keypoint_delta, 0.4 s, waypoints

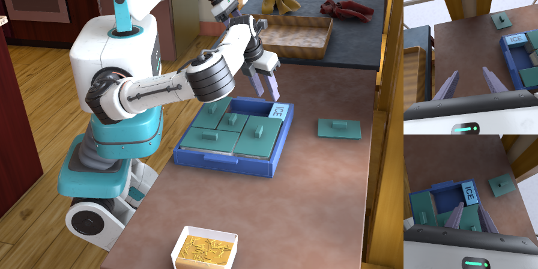R 150 691 1309, 29 91 31, 75 -1 -66, 44. L 119 667 1664, 52 83 -20, -36 -1 -93, 73. Base. Camera 839, -3 53 85, 100 6 0

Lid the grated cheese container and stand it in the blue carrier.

R588501525559498478507498442 L500500500500500500500500500 B500500500
